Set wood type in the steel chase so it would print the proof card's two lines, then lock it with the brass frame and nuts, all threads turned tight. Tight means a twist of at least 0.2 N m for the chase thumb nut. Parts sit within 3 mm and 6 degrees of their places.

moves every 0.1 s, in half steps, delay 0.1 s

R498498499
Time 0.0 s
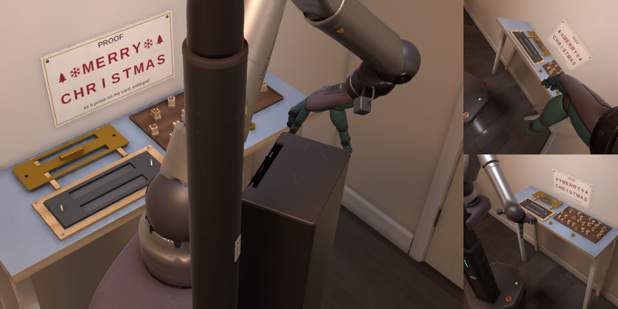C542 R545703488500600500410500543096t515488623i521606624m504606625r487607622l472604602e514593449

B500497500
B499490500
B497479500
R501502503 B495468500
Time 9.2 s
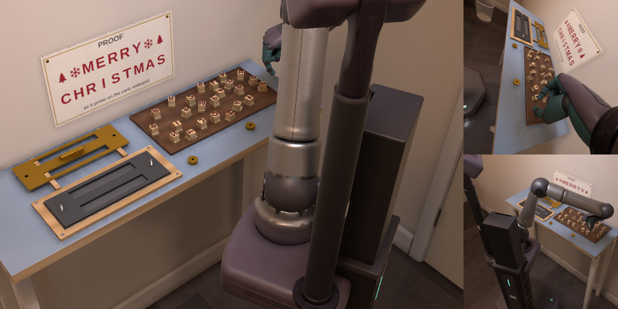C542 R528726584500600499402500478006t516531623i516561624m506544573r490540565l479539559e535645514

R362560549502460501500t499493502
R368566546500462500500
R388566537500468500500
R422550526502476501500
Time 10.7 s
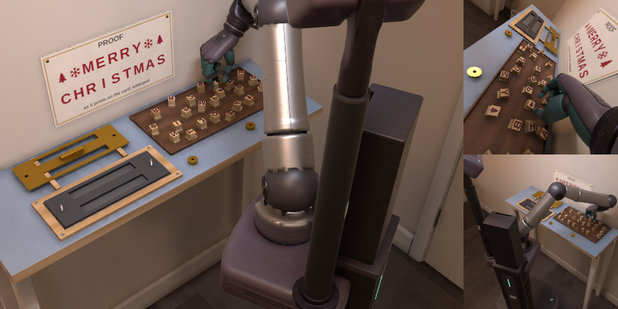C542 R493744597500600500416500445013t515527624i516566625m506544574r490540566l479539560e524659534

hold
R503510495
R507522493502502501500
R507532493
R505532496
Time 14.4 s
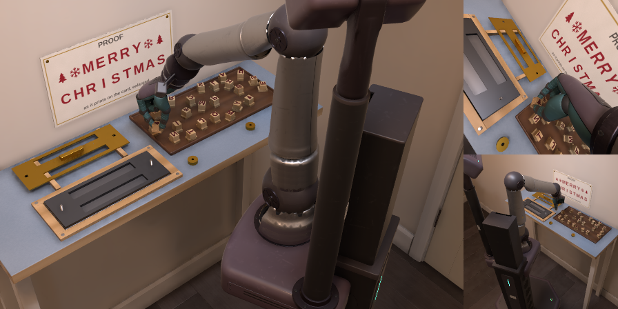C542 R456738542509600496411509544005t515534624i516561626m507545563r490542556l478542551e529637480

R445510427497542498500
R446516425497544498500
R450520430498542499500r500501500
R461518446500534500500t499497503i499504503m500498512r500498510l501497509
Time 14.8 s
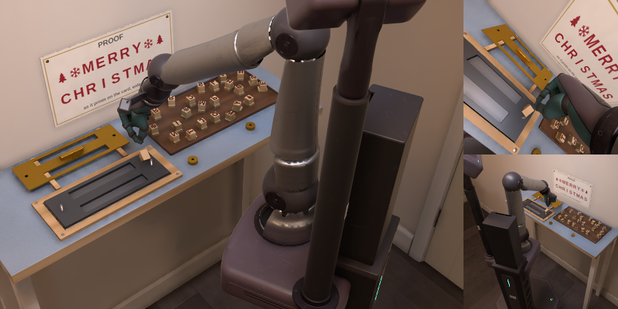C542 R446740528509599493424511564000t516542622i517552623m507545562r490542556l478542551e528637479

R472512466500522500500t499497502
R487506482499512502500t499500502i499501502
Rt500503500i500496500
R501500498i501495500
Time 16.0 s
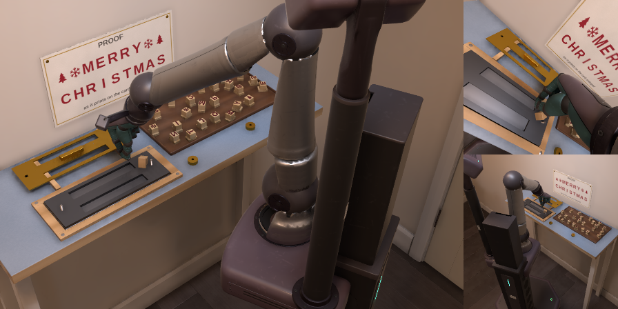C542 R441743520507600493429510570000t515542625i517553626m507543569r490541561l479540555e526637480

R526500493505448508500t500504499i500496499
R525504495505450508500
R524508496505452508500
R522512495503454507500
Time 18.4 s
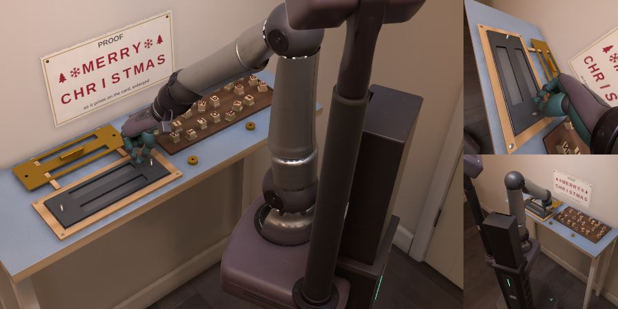C542 R449747523500600500401500513000t515544623i523551625m507544565r490542558l478541553e527637481

R503470514472500503500t502491501i494505499m500499505l501499504
R505488525446500506500t503479503i495519502m500498508r500498507l501498506
R506498535424500511500t505479502i498521502m500500507r500499505l500499503
R506502542413500513500i498515501r500500504l500500502
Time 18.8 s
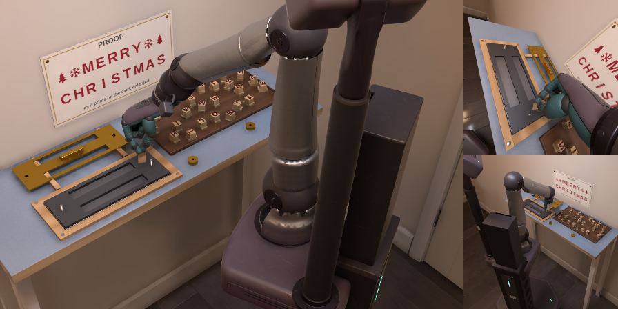C542 R449742524498599486401500513000t512539623i518554624m507543570r490541560l479540556e527638482

R505504541415500514500m500501502r500500502l500500502
R505502529434500510500i498501500r500500502l501499503
R505502518457500508500i499500500l500500501
R506500506478500505500l500500501
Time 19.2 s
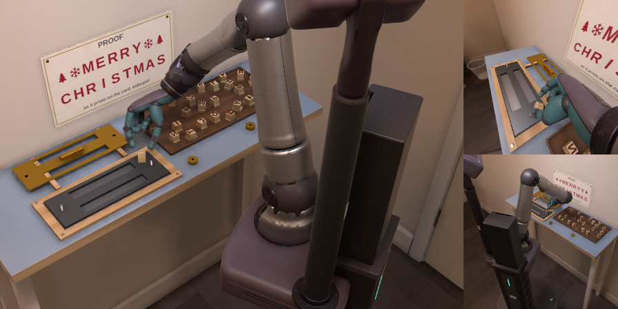C542 R449742529492580441401500513016t515525624i516569625m507544574r490541565l479539559e514643502

Rr500499501
R501500498
Rt500501500
hold
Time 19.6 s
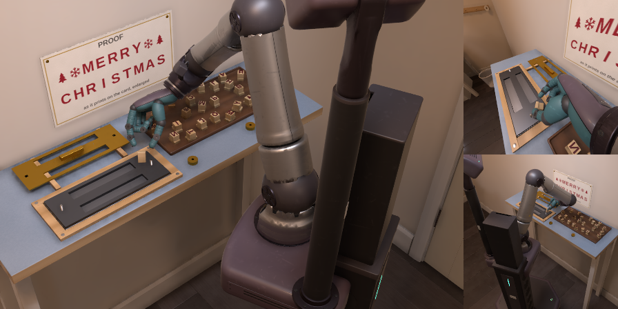C542 R450742530490574434401499513017t515525624i515568625m507544574r490540566l478539560e512645507

hold
hold
hold
R502500501
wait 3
R495512497501480498500
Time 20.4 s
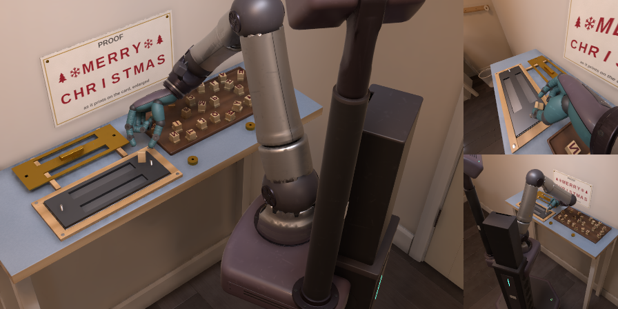C542 R449742530491574434401499513016t515526624i515568625m507544574r490540567l478539560e512645507

R491526496501462498500
R489536498499462497500
R494538498
R499530497500492500500
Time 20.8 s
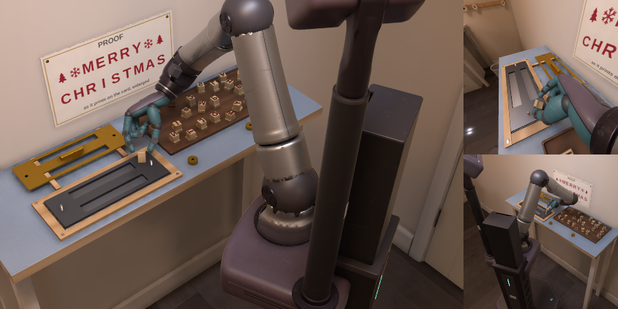C542 R448746530503574433400501496016t515526624i515568625m507544574r490540567l478539560e508649513

R501522498t500504500i500495500
R503512499
Rt500504500i500495500
Rt500503500i500495500
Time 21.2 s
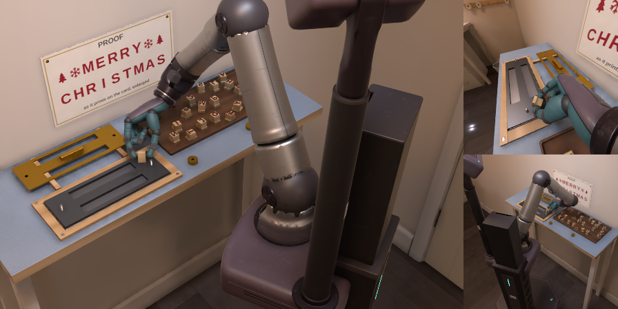C542 R448750529504574433400500494010t515529624i515564625m507544574r490540567l478539560e506651516

R501500498t500503500i500495500
Rt500503500i501495500
Rt500501500i500497499
Rt501507498i502491497m500500498r500501498l501500498
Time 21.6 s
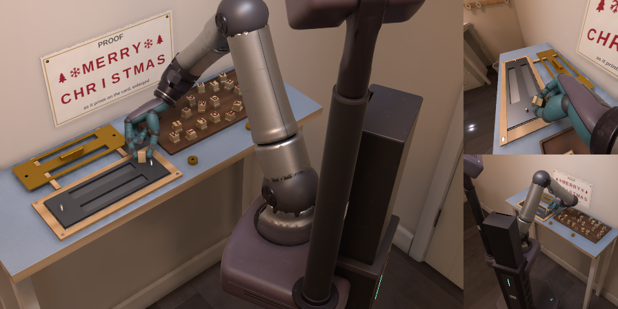C542 R448750529504574433400500494007t515531624i516561626m507544574r490540567l478539560e506651516

Rt501514496i502486495m500500497r500500497
Rt501516495i502486495m500500497r500500497l501500497
Rt501516495i502485495m500500497r500500497
Rt502516495m500500497r500500497l500500497
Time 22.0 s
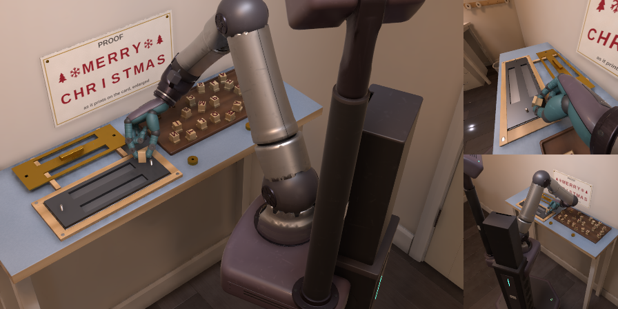C542 R448750529504574433400500494005t515532624i516559625m507544571r490540564l479539557e506651516

Rm500500497r500500497
Rm500500497r500500497l500500498
Rm500500497r500500497l500501498
hold
R502498501m500500497r500501498l500501498
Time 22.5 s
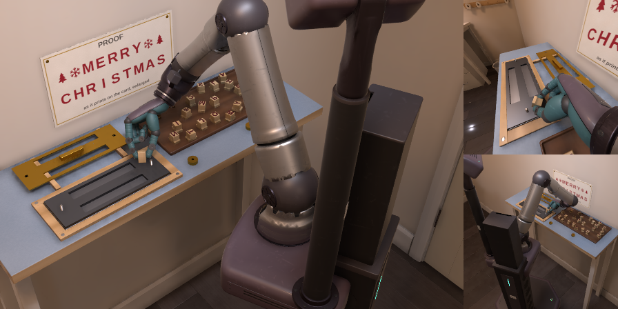C542 R448750529504574433400500494005t515532624i516559625m507544567r490540559l479540554e506651516

R498492503
R495484508
R488464516m500501498r499501499l500501499
R482448521503502499500
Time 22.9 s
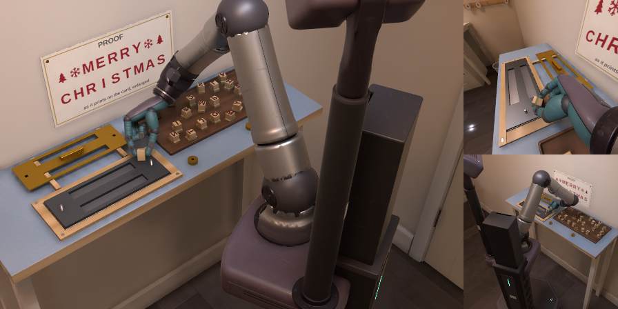C542 R448749530504574433400500494005t515532624i516559625m507544564r490541558l478541552e506651516

R476444527514506500500
R473452528531514501500r500501499l500500499
R473466523550522499500
R475480517569530497500
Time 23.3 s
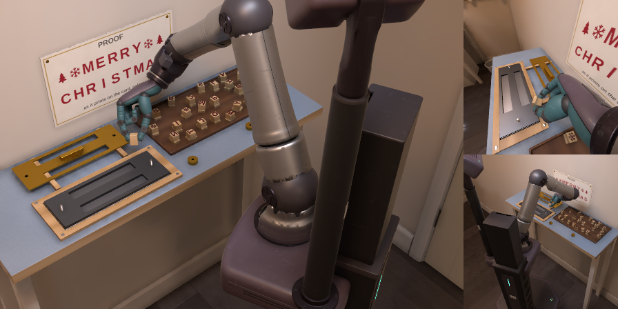C542 R443741536501581442400501499006t515532624i516559625m507545563r490542556l478542551e507648511

R480488506581534493500
R487494499583536489500
R494496494571532489500
R499496490557524489500
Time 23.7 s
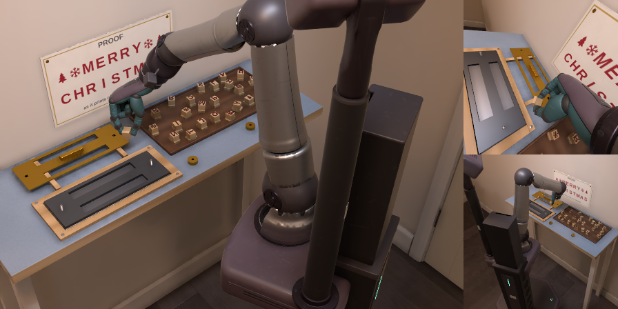C542 R439740538498599483402502520006t515532624i516559625m507545563r490542556l478542551e516640493

R502498489545520489500
R503498488540518490500
R503498485535516489500
R504498483533514490500
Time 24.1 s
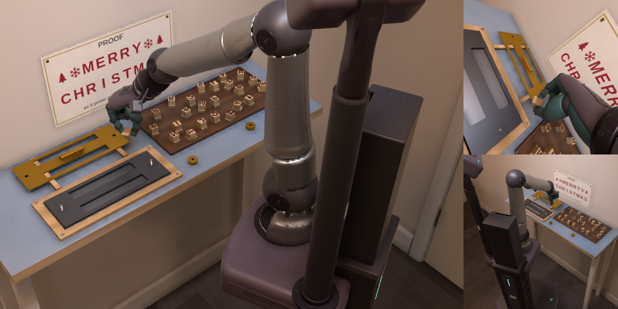C542 R440740538505599511405501532006t515532624i516559625m507545563r490542556l478542551e522638482

R504500483529514488500e498500466
R505502484529514488500
R505500484529514488500
R506500483532514487500
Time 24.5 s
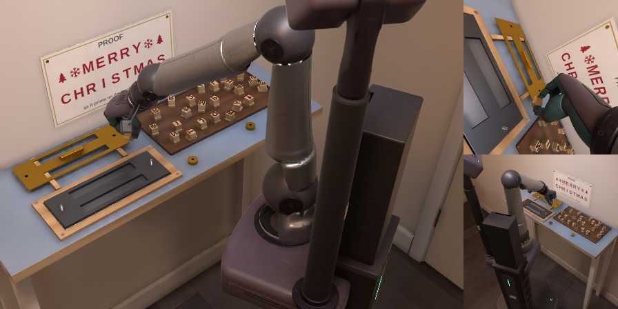C542 R441740535513595527408501540006t515532624i516559625m507545563r490542556l478542551e523638477

R511504476542520479500
R514508466555528469500
R513512461564532463500
R514520459565532461500
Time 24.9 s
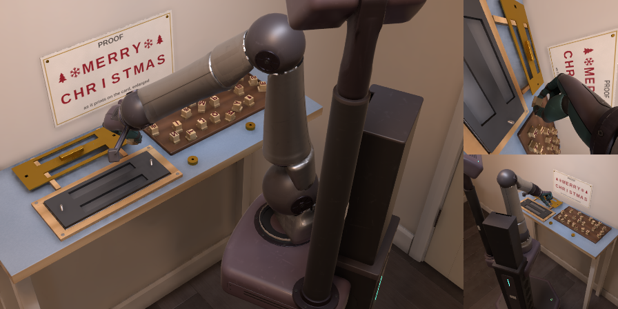C542 R443741531530583547414502552006t515532624i516559625m507545563r490542556l478542551e518639472

R514524466552526467500
R513522475534518477500
R510512488518510487500
R508506495
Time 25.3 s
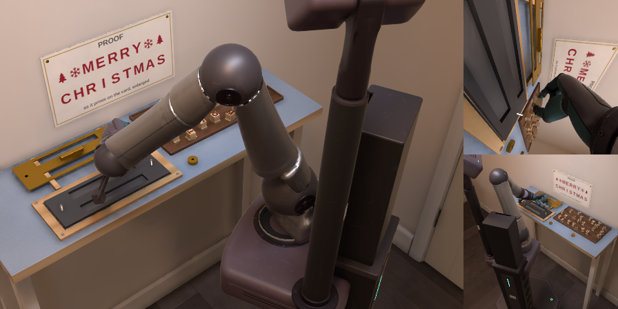C542 R446743526551559562423500564006t515532624i516559625m507545563r490542556l478542551e501645459

hold
hold
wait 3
R502500504
hold
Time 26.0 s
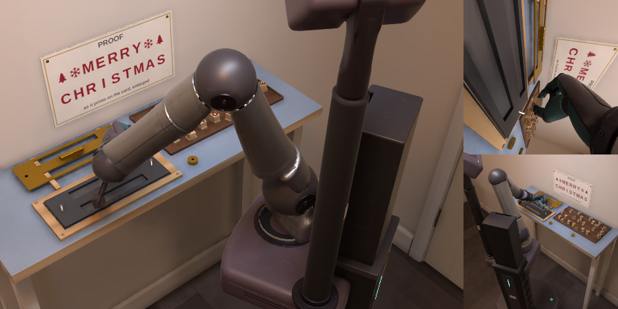C542 R447744526553557563424500564006t515532624i516559625m507545563r490542556l478542551e498646457

hold
hold
R503510502506500499500
R503520502511498498500
R503528502
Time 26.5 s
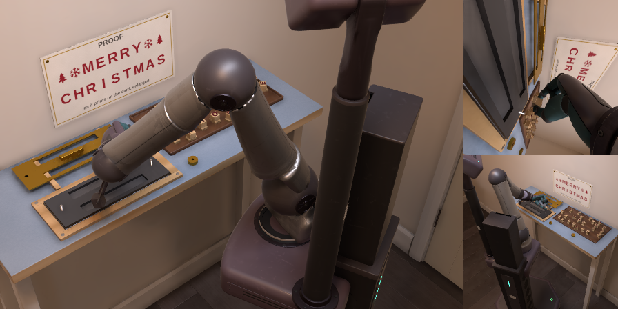C542 R447744527553557563424499565006t515532624i516559625m507545563r490542556l478542551e498647457

R502528501506500499500
R503522502
R502514501t502512496i502489496r500501500
R502506501t501504499i501496499
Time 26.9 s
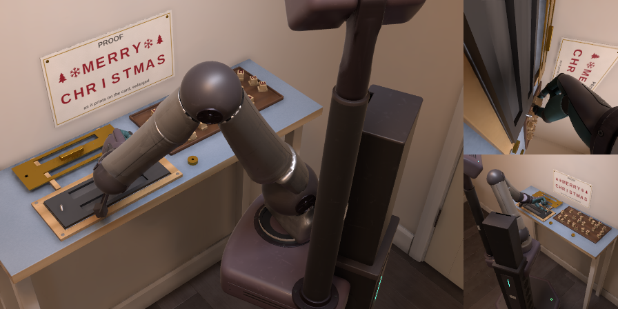C542 R447749527553553566423497564006t515532624i516559625m507545563r490542556l478542551e492650453

Rt500499500i500501500r500499500
Rt500497500i500503500r500499500
Rt500495500i499505500
Rt500494500i499507500m500499505r500499504l501499504
